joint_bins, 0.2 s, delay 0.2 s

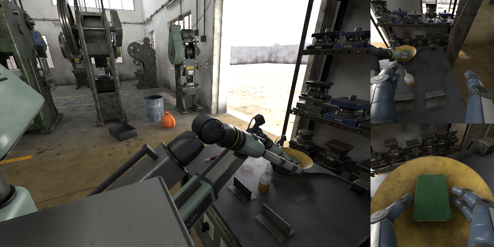R joints 71 107 219 -32 -67 131, 181 -928 34, -26 -72 -64, -94 34 0, 78, tips 0 -48 146, 12 47 147, -12 47 147. L joints -92 124 231 6 -62 85, 0 -583 262, -12 -88 -47, -99 14 0, 126, tips 0 75 146, 12 -74 147, -12 -75 147. Torso joints 199. Camera -293 -175 540, 85 -36 -37, -40 -92 -3

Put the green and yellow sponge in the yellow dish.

124 140 128 128 116 125 255 128 123 128 128 136 128 128 135 128 128 128 128 128 128 128 255 128 128 128 128 128 128 128 128 128 128
